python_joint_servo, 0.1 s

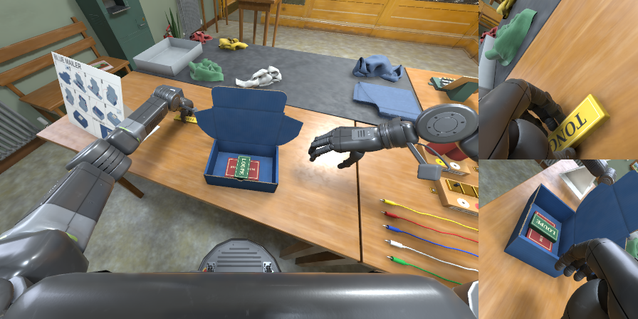R joints 76 86 -74 125 113 -53 -43, 351 -259 162, 11 7 -99, 30 95 10, 68, tips 15 5 125, 21 88 126, 4 88 125, -13 89 122, -27 90 109. L joints 66 24 -57 48 42 -49 2, 713 260 16, 12 23 -97, -95 30 -4, 29, tips 15 -22 124, 21 -65 125, 4 -65 126, -12 -60 122, -27 -62 109. Torso joints 290. Base. Head 0 53. Camera 86 -1 549, 57 0 -82, 0 -100 0
right.servo_j([1.329, 1.509, -1.285, 2.185, 1.970, -0.932, -0.749])
right.gripper.move(0.068)
right.move_thumb(0.015, 0.005, 0.125)
right.move_index(0.021, 0.088, 0.126)
right.move_middle(0.004, 0.088, 0.125)
right.move_ring(-0.013, 0.089, 0.122)
right.move_little(-0.027, 0.090, 0.109)
left.servo_j([1.151, 0.413, -1.002, 0.844, 0.737, -0.864, 0.030])
left.gripper.move(0.029)
left.move_thumb(0.015, -0.022, 0.124)
left.move_index(0.021, -0.065, 0.125)
left.move_middle(0.004, -0.065, 0.126)
left.move_ring(-0.012, -0.060, 0.122)
left.move_little(-0.027, -0.062, 0.109)
torso.move(0.290)
base.move(0.000, 0.000, 0.000)
head.move(0.002, 0.919)

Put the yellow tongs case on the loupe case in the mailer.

right.move_thumb(0.015, 0.006, 0.125)
left.servo_j([1.168, 0.427, -0.996, 0.879, 0.741, -0.904, 0.036])
left.gripper.move(0.014)
left.move_thumb(0.016, -0.039, 0.120)
left.move_index(0.021, -0.056, 0.123)
left.move_middle(0.004, -0.061, 0.124)
left.move_ring(-0.012, -0.057, 0.121)
head.move(0.004, 0.917)
